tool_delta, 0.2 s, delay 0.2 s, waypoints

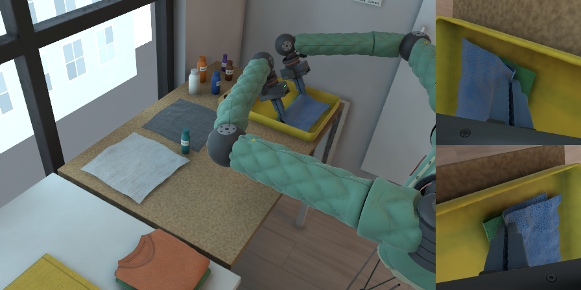R 405 841 1462, 45 85 -28, 72 -53 -44, 2. L 296 841 1283, 45 85 -28, -73 53 44, 2. Base. Camera 1661, 4 62 79, 100 -6 0

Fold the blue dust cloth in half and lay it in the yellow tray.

R501515497507500499498 L499485497498500500498 B499500500
